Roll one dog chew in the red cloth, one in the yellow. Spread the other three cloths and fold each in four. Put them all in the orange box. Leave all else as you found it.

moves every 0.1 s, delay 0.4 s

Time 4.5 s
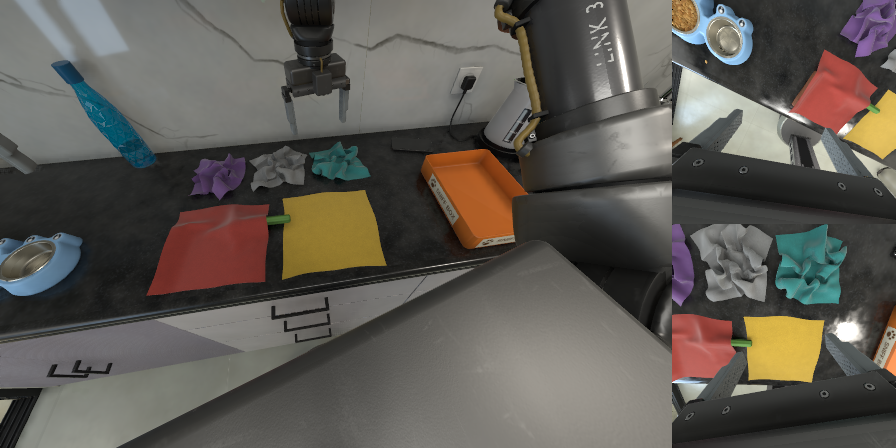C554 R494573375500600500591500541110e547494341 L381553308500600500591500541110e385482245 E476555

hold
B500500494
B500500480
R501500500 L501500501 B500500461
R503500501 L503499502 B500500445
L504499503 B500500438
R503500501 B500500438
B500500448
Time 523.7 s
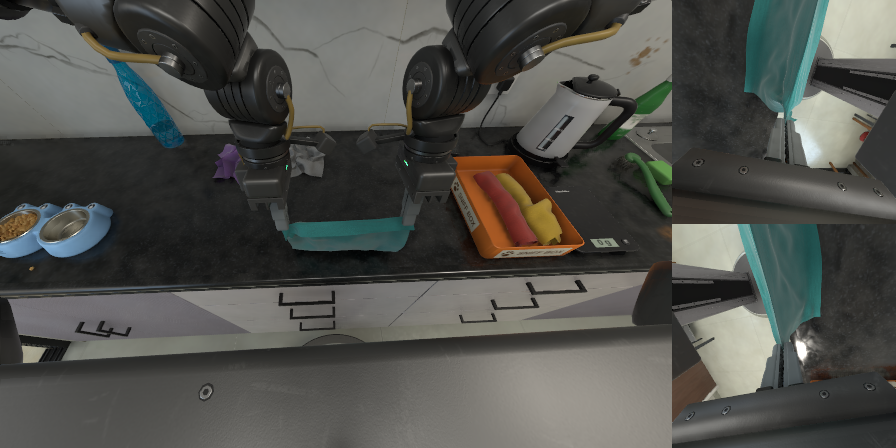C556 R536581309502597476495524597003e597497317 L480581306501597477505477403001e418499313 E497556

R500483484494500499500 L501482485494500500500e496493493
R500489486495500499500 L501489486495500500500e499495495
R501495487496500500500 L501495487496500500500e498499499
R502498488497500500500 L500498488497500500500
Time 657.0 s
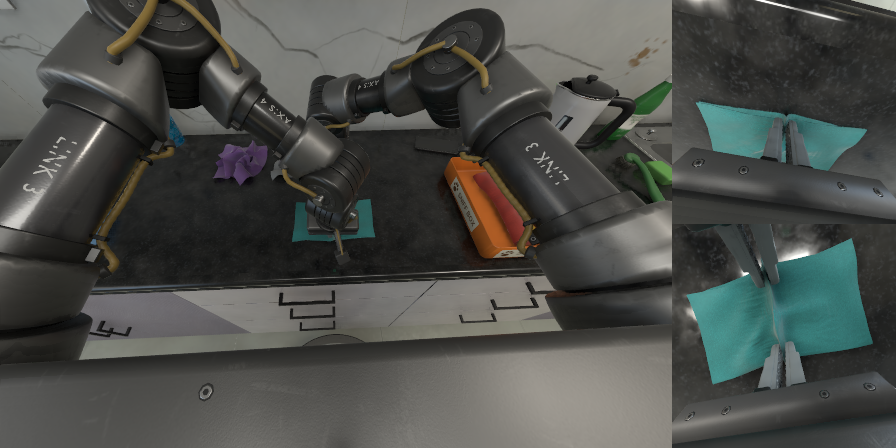C556 R502628354500596471400500500007e544533334 L502628331500595530400500500006e459521325 E497556

L499505501500500500500
R501505500
L499504501
hold
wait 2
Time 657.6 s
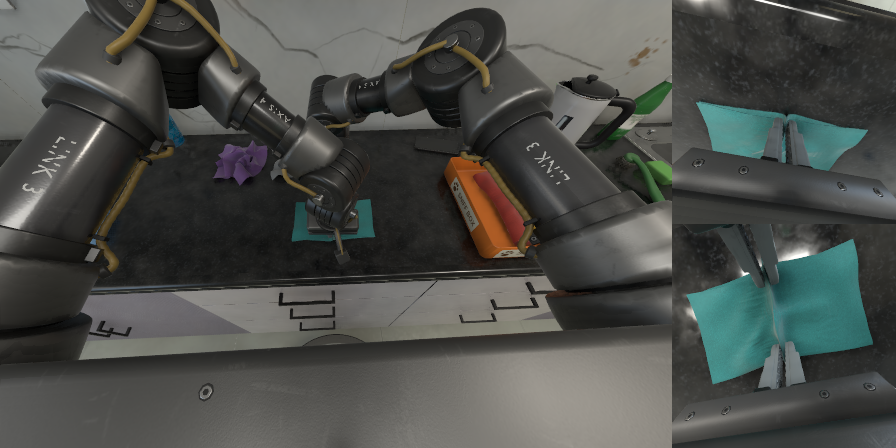C556 R502628354500596471400500500006e544533334 L502628331500596530400500499006e459521325 E497556

hold
R500504500
hold
L499505501
R501505500
L499504501
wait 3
L499505501
hold
R500504500
L499504501
R500505500
hold
hold
L500505501
hold
R501504500
L499504501
R500505500
hold
hold
L499505501
hold
hold
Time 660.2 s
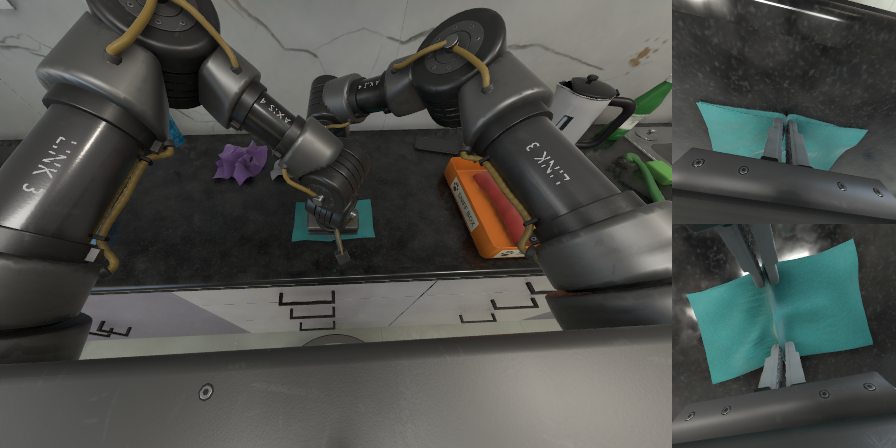C556 R502628354500596471400500500006e544533334 L502628331500596530400500499006e459521325 E497556

hold
L499504501
hold
R501504500
L499505501
hold
R500505500
L499504501
hold
hold
L499505501
hold
hold
L499504501
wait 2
R501498500 L499498501
R501491500 L499491501
R500484500499500500495 L500484501
R500478499 L500479499500501500500
R500475499 L499476498
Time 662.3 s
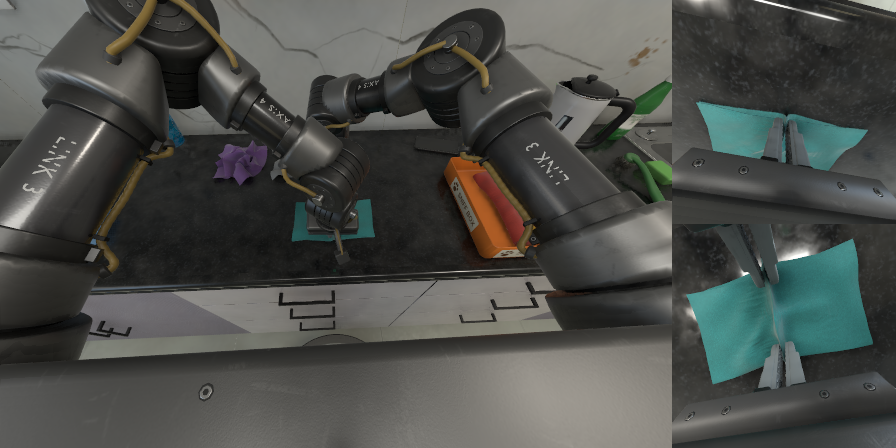C556 R502628354500596471400500500006e544533334 L502628331500596529400500499006e459521324 E497556

R501475499 L499476499
R500477500500501500500 L500477500
R501478500 L500478499500501500500
R502478498499503500500 L499478498499503500500
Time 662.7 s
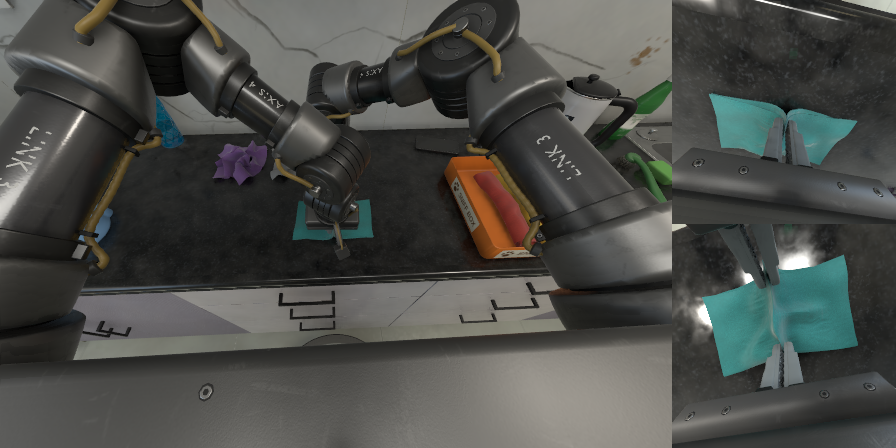C556 R502621353500596471400500500003e545528332 L502620330500596529400500500006e457515323 E497556

R503478496499505500500 L498478497499506500500
R504478495498509500500 L496479496499509499500e484481493
R506478493498512499500 L496479494498512499500e481481493
R507479491498514499500 L495479493498514499500
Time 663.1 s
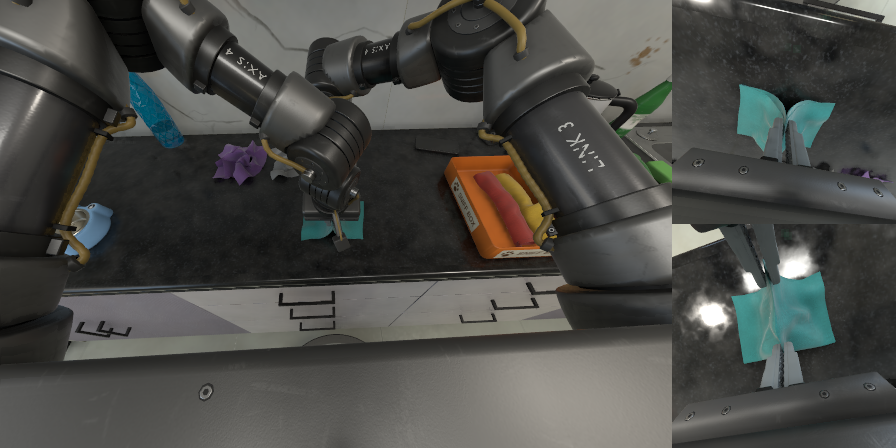C556 R502612353499596470400500501003e547521331 L502612330501596529400500502006e454508320 E497556

R508481489498515499500 L495481492497516500500
R508485489497516500500 L495484492498517500500
R508488489497517499500 L495488492498517499500
R508492488497516499500 L496492492498516499500
